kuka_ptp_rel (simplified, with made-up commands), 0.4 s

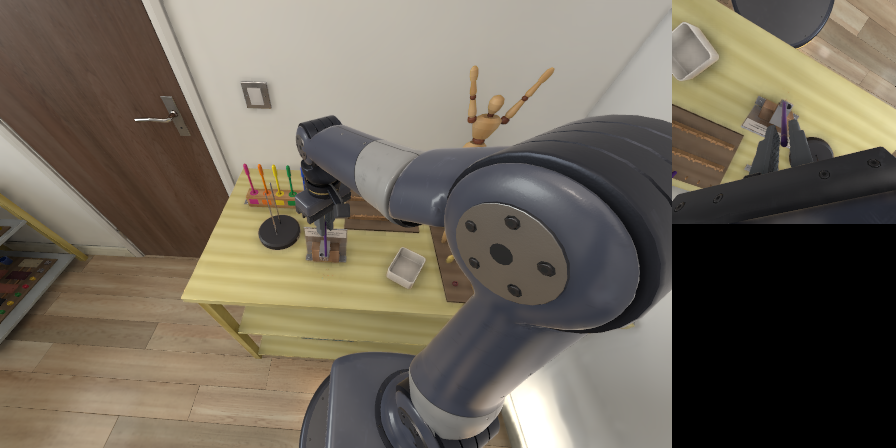R joints -33 16 90 0 74 167, 385 210 210, 0 1 -100, -71 70 1, 15. Torso joints 441. Base. Head 4 50. Camera 17 159 662, 64 4 -76, 7 -100 0

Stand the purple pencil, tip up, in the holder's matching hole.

PTP_REL {A1 -1.53, A2 4.34, A3 -3.81, A4 -2.46, A5 5.99, A6 -5.06}
GRIP(23.6)
